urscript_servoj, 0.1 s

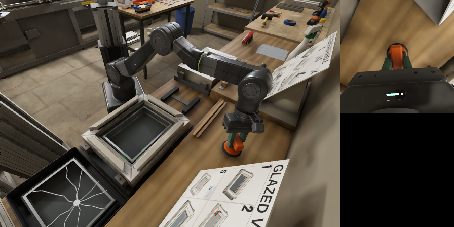R joints -31 58 28 -9 87 49, 739 288 960, 19 -7 -98, -31 -95 1, 26. Torso joints 344. Base. Camera 956 -68 1458, -63 28 -72, 38 93 4
servoj([-0.5359, 1.0121, 0.4860, -0.1588, 1.5143, 0.8502])
rq_move(196)
set_torso([0.344])
set_base([0.000, 0.000, 0.0000])

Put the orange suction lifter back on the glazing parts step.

servoj([-0.5345, 1.0086, 0.5326, -0.1557, 1.4616, 0.8574])
rq_move(255)
